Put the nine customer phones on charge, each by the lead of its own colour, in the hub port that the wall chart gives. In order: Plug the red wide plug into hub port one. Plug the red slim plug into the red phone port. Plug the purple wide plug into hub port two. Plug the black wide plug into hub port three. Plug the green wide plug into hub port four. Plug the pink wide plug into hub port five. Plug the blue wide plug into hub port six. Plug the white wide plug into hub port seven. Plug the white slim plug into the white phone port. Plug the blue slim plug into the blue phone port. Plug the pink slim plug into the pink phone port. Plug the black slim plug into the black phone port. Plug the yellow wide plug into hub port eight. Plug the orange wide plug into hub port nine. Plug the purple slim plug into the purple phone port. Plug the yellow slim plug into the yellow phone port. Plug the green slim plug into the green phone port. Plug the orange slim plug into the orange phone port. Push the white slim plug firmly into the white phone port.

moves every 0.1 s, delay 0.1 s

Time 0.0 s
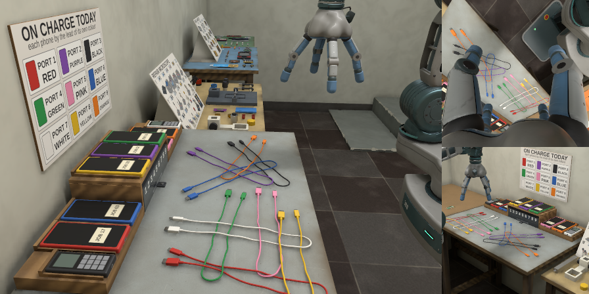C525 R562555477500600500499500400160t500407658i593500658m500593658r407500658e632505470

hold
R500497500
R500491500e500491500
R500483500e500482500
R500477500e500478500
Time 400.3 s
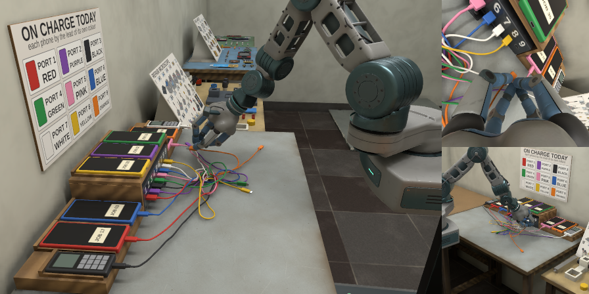C525 R481614506435574517505482598011t500480658i507500656m500510657r492500656e551505472

R483508491498487500500
R488506493498491500500t500526485i470500477m500467475r531500476
R494503497498495500500t500524487i473500480m500470478r528500480
Rt500518491i480500487m500477486r520500487
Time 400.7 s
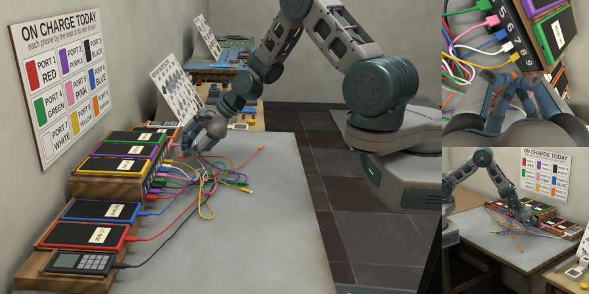C525 R473617501433574501486485598011t500480658i507500656m500510657r492500656e547510477

Rt500515493i485500491m500482490r515500491
Rm500482489r516500490
R499500500
R495501501495503500500
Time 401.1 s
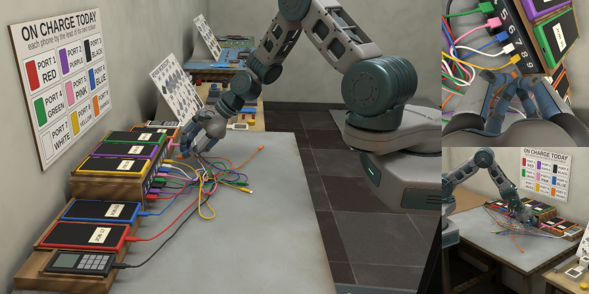C525 R473617501433574499484486598012t500480658i508500657m500511658r492500657e547510478

R490502502490506500500
R488503504488507500500
R488503503488506500500t500517491i481500487m500477486r519500487
R490501501492504500500t500520489i477500484m500474482r523500484
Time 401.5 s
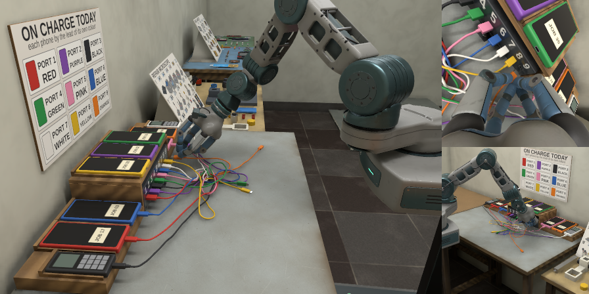C525 R469618502433574495491498600012t500480658i508500657m500511658r492500657e545512481

R493501501496502500500t500515493i484500490m500481489r516500490
R496500500
hold
R498499501
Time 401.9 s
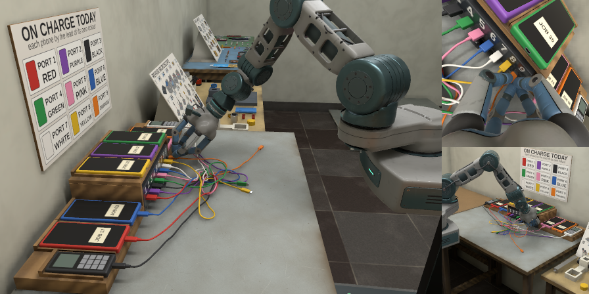C525 R466619502433574492495506600012t500480658i507500656m500511658r492500657e543514483

hold
R498500500t500516492i483500489m500479487r518500489
R497500500t500519490i479500486m500475484r521500486
Rt500521488i476500483m500472481r525500483
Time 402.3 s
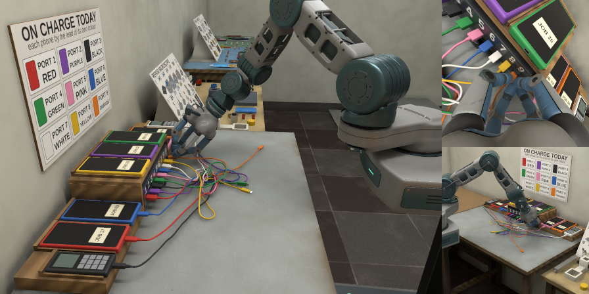C525 R466618502433574492495506600012t500480658i507500656m500511658r492500657e543514483

R497500500t500523487i473500480m500469478r528500480
Rt500526485i470500477m500466475r531500477
Rt500528483i467500473m500463471r533500473
hold
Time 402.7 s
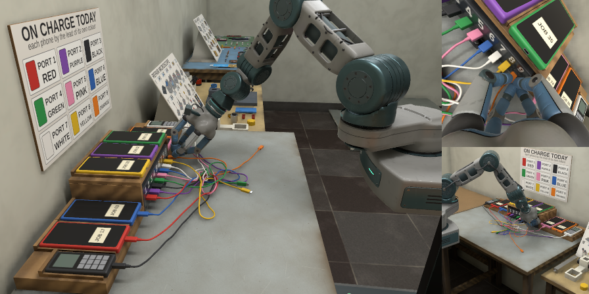C525 R466619502433574492495506600012t500480658i507500656m500511658r492500656e543515483

Ri468500474
hold
R497500500
R496500500
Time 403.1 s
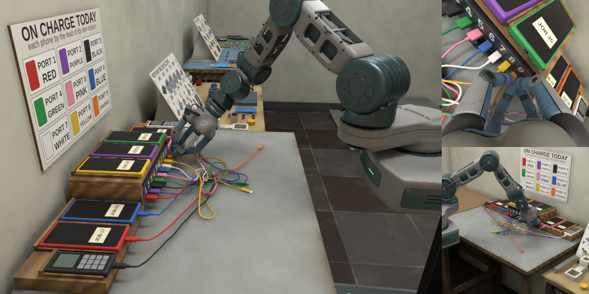C525 R466619502433574492495506600012t500480658i507500656m500511658r493500656e543515483

hold
hold
R495499500
R494499500
hold
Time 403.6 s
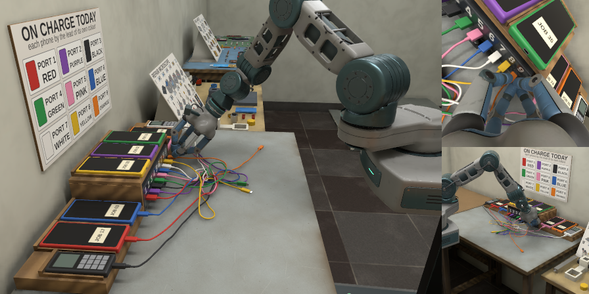C525 R465619502434574492495506600012t500480658i507500656m500511658r493500656e542515483

hold
R493500500
R492500500
hold
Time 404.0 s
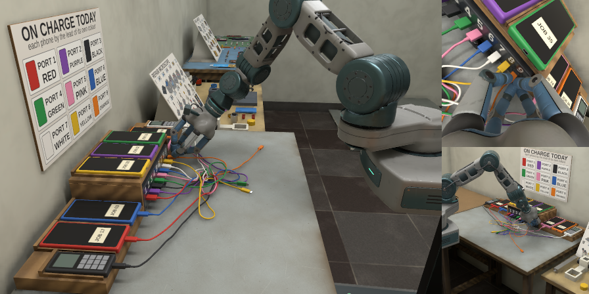C525 R465619502434574492494506600012t500480658i507500656m500511658r493500656e542515483

hold
hold
R492500500
hold
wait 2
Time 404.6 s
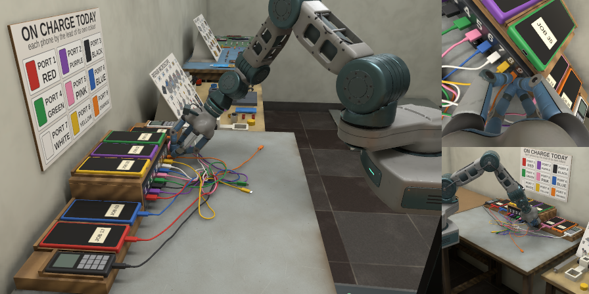C525 R464619503434574491494506600012t500480658i507500656m500511658r493500656e542515483

hold
hold
R495499500
hold
R496499500
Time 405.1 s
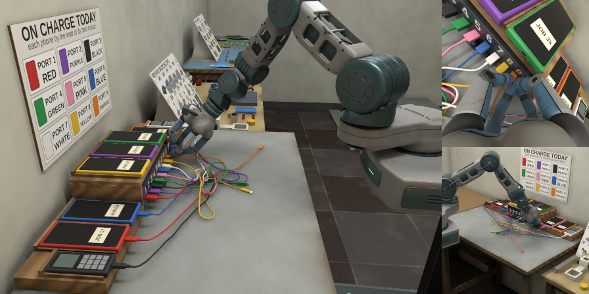C525 R464619502434574492494506600012t500480658i507500656m500511658r493500656e542515483

R499500499m500464472r532500474
R499499499501500502500t500521488i478500483m500473481r523500483
R499498499501500503500t500509495i498500495m500494493r503500495
R498497498500500505500t500500499i513500501m500509499r488500501
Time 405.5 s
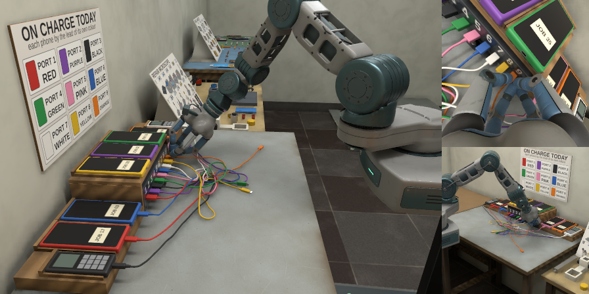C525 R464619502433574492494506600012t500480658i507500656m500511658r493500656e542515483

R499496498500500506500t500499499i514500502m500510500r486500502
R500495498500500507500r485500503
R502494498500500508500r489500502
R505492499i505500501
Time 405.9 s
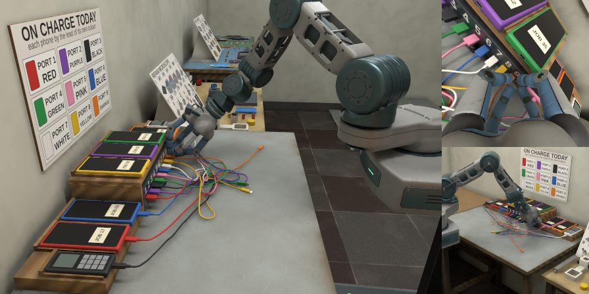C525 R463617502427568492494505600021t500479657i517500656m500519657r481500657e543516484

R509490499i504500501r501500500
R512487499
R514485499500500500500i500500501
R509490500
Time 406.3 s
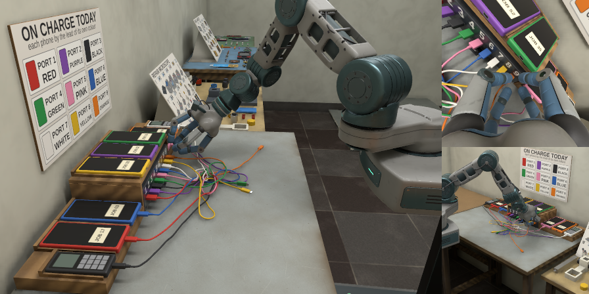C525 R467612501424565492494504600023t500479657i522500657m500521657r477500658e547513484

R503496499i499500500
R500500500
hold
hold
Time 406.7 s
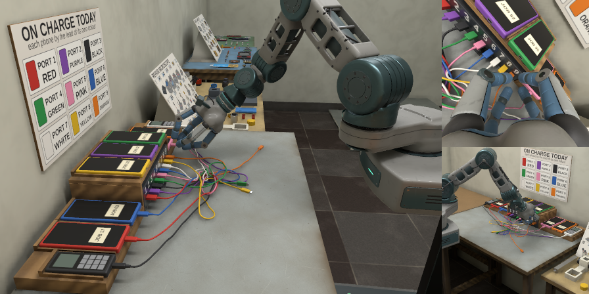C525 R469610501424565493494504600023t500479657i521500658m500521657r478500658e549510483

hold
R503496502501501496500t500504500i495500500m500495500r505500500
R507493505503502491500
R509492506503502487500t500504500r505500500
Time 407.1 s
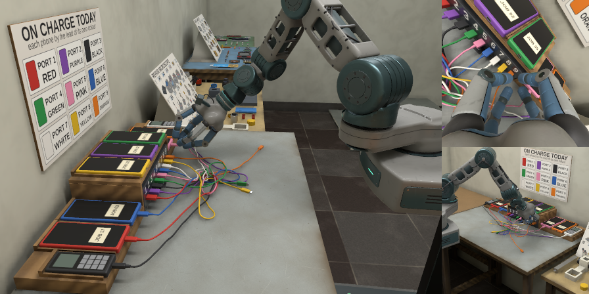C525 R470609502427568494495503600020t500480657i519500658m500519657r480500658e549509482

R510493508503503485500t500503499i495500498m500495498r505500498
R511496510503504483500t500508496i487500493m500487493r513500493
R512498509502505482500t500502499i495500498m500496498r505500498
R512501509501506482500t500505498i492500496m500492496r509500496
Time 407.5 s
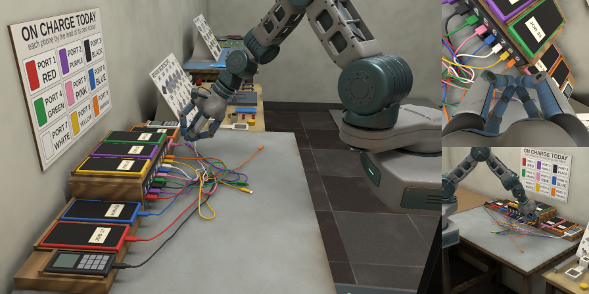C525 R475607505444583500500500600006t500487655i511500655m500511655r488500655e549502474

R511504509500506483500i494500497
R510505509500506483500t500501499i496500498m500496498r503500498
R510507509499506483500t500497503i505500503m500505503r495500503
R510509509499507483500
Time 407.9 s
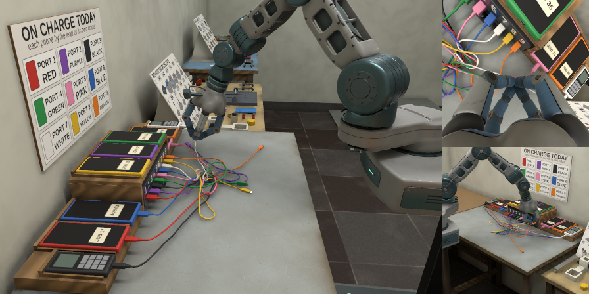C525 R481609509466594504508499600005t500487655i511500655m500511655r489500655e546501471

R510511509498507484500t500498502
R510513508497507485500t500499500
R509515507497507485500
R507514506498506488500
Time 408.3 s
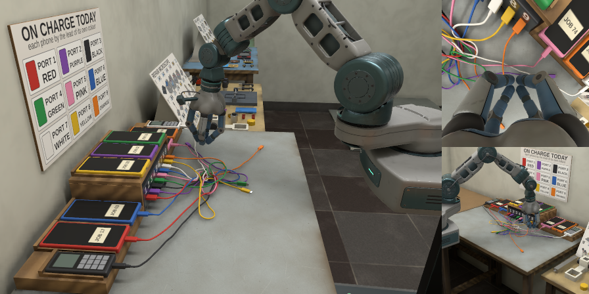C525 R486614513489599502519500598012t500484658i515500658m500516657r485500658e539506474

R505511505498505491500
R504506503
hold
hold
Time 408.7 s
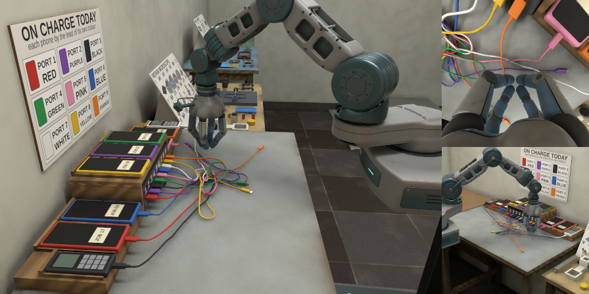C525 R488618515500600500524500597013t500484657i515500658m500516657r485500658e534511478

hold
R498509500500503500500
R496516499500506500500
R495517498500506499500
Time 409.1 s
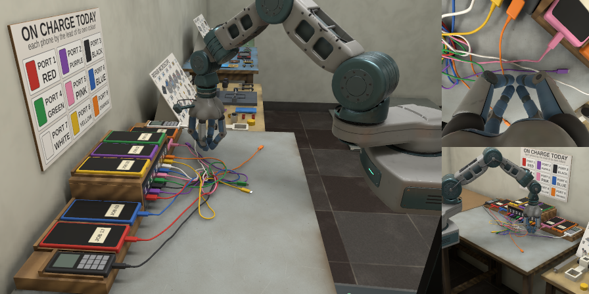C525 R488620514500600500527500596013t500484657i515500658m500516657r485500658e534511478

R496512498500505500500
R495508498
R495505498
R496504498
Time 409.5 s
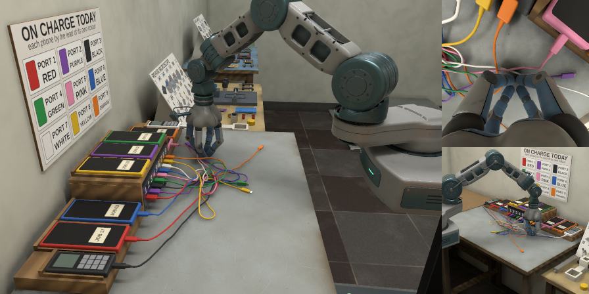C525 R485625514500600500533500594013t500484657i515500658m500516657r485500658e531515479

R498504499
R499503500
hold
hold
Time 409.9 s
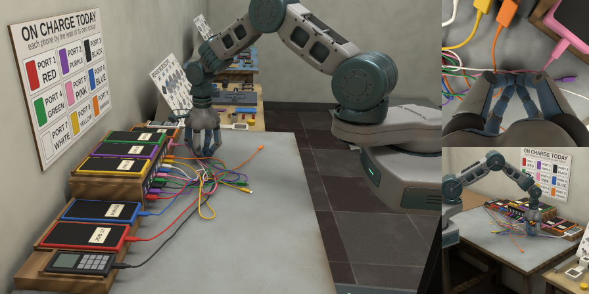C525 R484626513500600500533500594013t500484657i515500658m500516657r485500658e530517479

hold
Rt500505500i495500500m500495500r505500500
hold
Rt500505500i495500500m500495500r506500500
Rt500505500i494500500m500495500r506500500
Rt500506499i494500499m500494499r506500499
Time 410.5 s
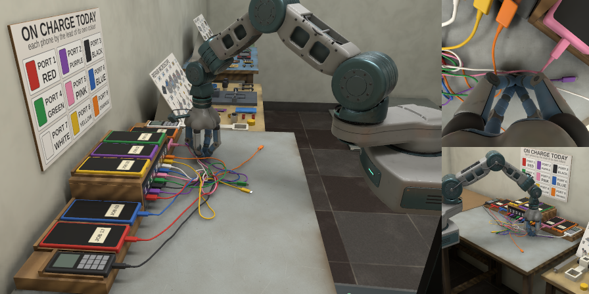C525 R484626513500600500533500595006t500488658i512500658m500513658r488500658e530517479

R500501500t500507499i493500499m500493499r508500499
Rt500508498i491500498m500492498r509500498
Rt500508498i491500498m500491498r509500498
Ri492500497r508500497
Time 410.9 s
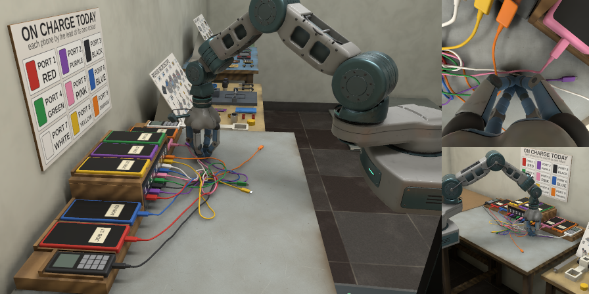C525 R485626513500600500533500595003t500489660i511500660m500511660r489500660e530516479

Rt500510495i487500493m500488494r513500493
Rt500515492i480500489m500480489r521500489
R504502501500499500500t500519489i474500484m500474484r527500484
R511501503500497500500
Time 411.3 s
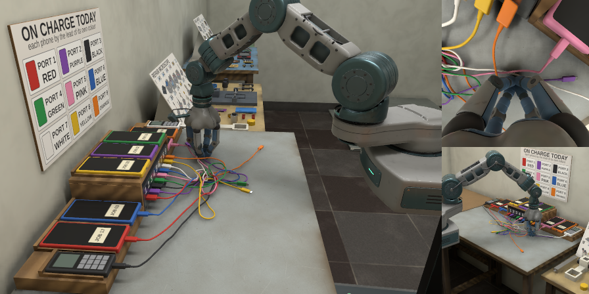C525 R485626513500600500532500595001t500490660i510500660m500510660r490500660e530516479

R517501506500495500500
R519501507500494500500
R518501506500494499500t500518490
R518501505500494499500
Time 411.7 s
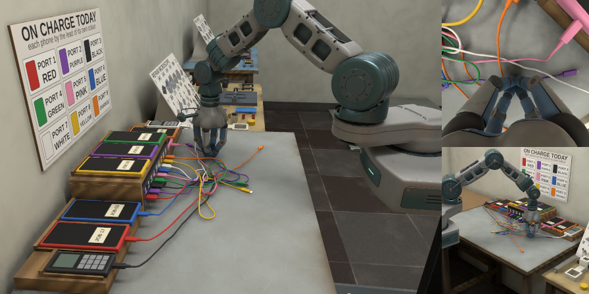C525 R491626515500600500525500597000t500491660i510500660m500510660r491500660e533514480

R518501505500494500500
R518501506500494500500
R518501506500494500500
R518501506500494500500
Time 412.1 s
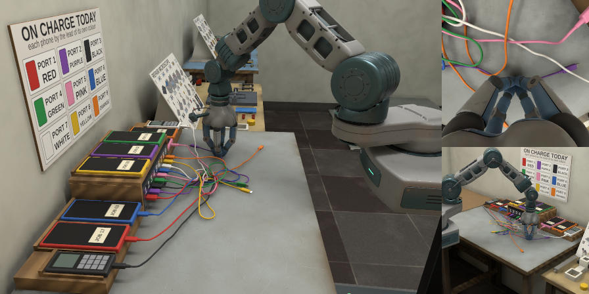C525 R499626518500600500516500599000t500491660i510500660m500510660r491500660e536511482

R518501505500494499500
R518501506500494499500
R517501506500494500500
R517501505500495500500
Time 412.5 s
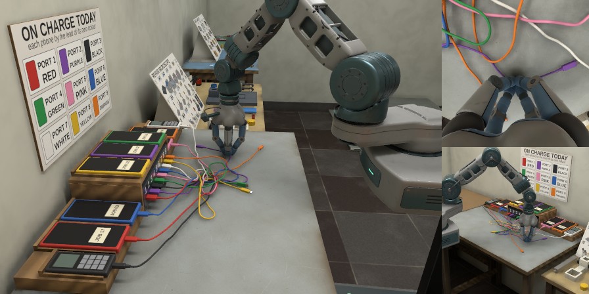C525 R506626520500600500507500600000t500491660i510500660m500510660r491500660e540509483

R512501504500497500500
R506501502
R502501501500499499500
hold
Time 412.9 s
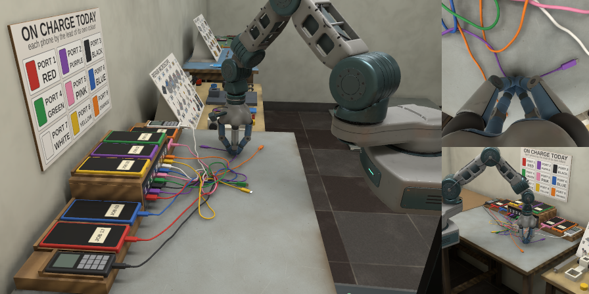C525 R510626521500600500503500600000t500491660i510500660m500510660r491500660e542508484

hold
R500499500t500517490m500476485r525500485
R500498500t500510493i485500490m500485490r516500490
R500495500t500495498i500500495m500500495r500500495
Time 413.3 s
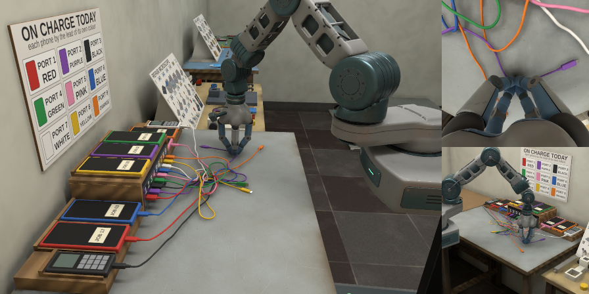C525 R510626521500600500502500600000t500491660i510500660m500510660r491500660e542508484

R500492500t500489498i510500497m500510497r489500498
R500488500t500488499i510500498m500510498r490500498
R500486500t500493500m500508500
R500490500
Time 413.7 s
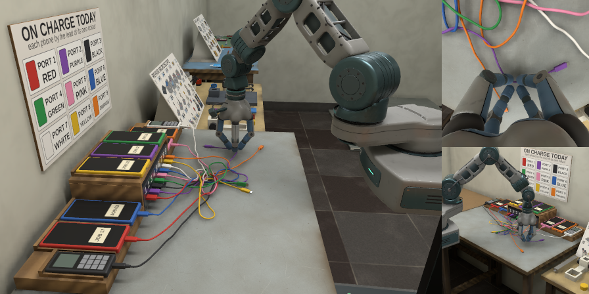C525 R510622521500600500502500600019t500480658i518500657m500518657r482500658e543506483

hold
Rr499500500
hold
hold
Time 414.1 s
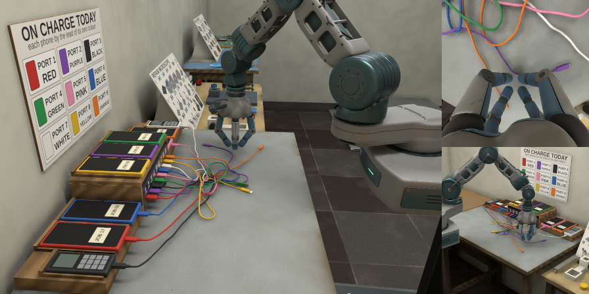C525 R510620521500600500502500600022t500479658i520500657m500520657r480500658e544504482

hold
hold
hold
hold
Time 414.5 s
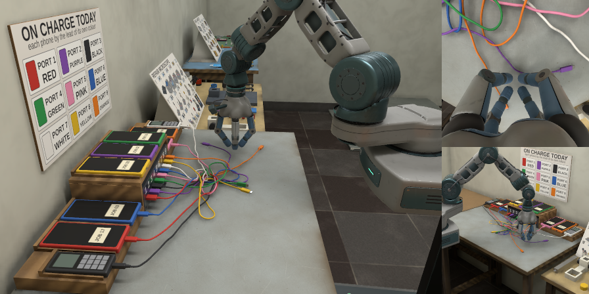C525 R510620521500600500502500600022t500479658i520500657m500520657r480500658e544505482

hold
hold
hold
hold
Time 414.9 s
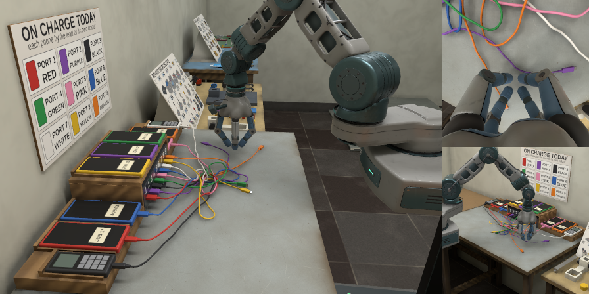C525 R510620521500600500502500600022t500479658i520500657m500520657r480500658e544505482

hold
hold
hold
R499499500500501500500
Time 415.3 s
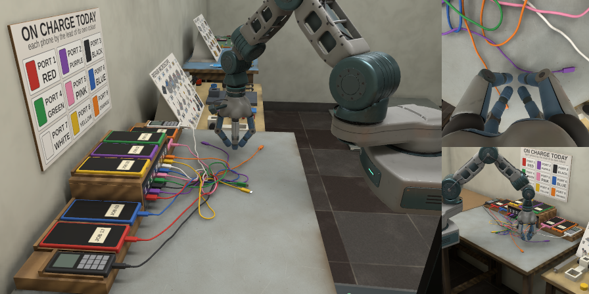C525 R510620521500600500502500600022t500479658i520500657m500520657r480500658e544505482

R497496502500505501500
R495493504500510501500
R494491506499514501500
R492490506499516501500
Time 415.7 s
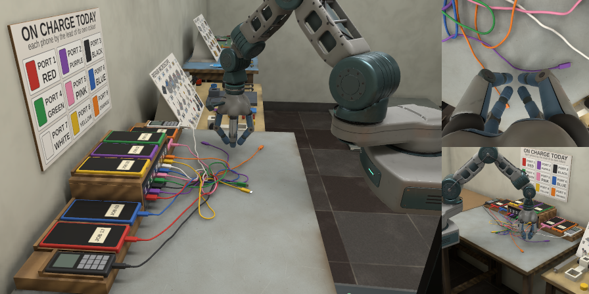C525 R509618522500600500513500599022t500479658i520500657m500520657r480500658e544504482

R491491507499518502500
R490492507499518502500
R490494507499518502500
R491496507499519502500
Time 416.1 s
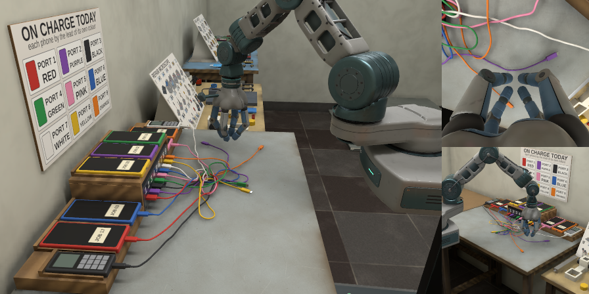C525 R505614525497600499538502592022t500479658i520500657m500520657r480500658e544504483

R491497506499519502500
R491498507500518502500
R491499507500518502500
R491499507500518502500
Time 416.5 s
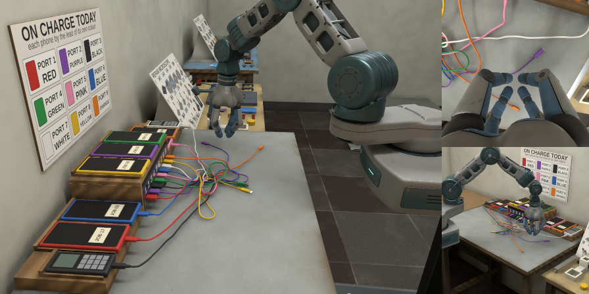C525 R500613528494600499562504578022t500479658i520500657m500520657r480500658e543505485

R491499507500518502500
R490500507500518502500
R490502506501518502500
R491503506501518502500
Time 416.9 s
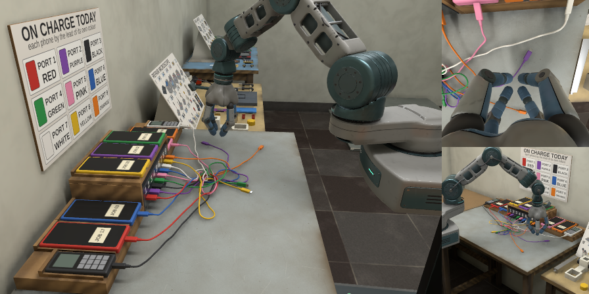C525 R496613531492600501581506558022t500479658i520500657m500520657r480500658e542507486

R491504506501518502500
R491506507501518502500
R491508507501518502500
R491509506501517502500
